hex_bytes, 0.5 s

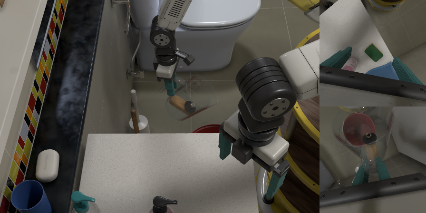R -28 1136 919, 6 100 -3, -26 -1 -96, 22. L 129 781 412, 0 100 0, 68 0 -73, 110. Camera 1892, -5 80 60, 100 6 0

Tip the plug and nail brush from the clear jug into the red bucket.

75E7E1DDD7F05A6434FFF800800800800800800000
